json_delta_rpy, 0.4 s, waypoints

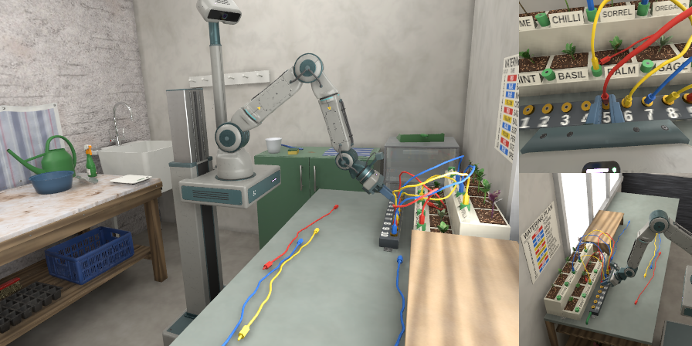R 655 88 73, 77 1 -64, 1 -100 0, 13. Base. Camera 718 -1151 472, -42 88 -23, 91 42 -6

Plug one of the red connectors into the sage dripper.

{"arm": {"position": {"x": -27.5, "y": 2.5, "z": 80.5}, "rotation": {"roll": -0.3, "pitch": 9.0, "yaw": 0.0}, "grip": 0.00}}
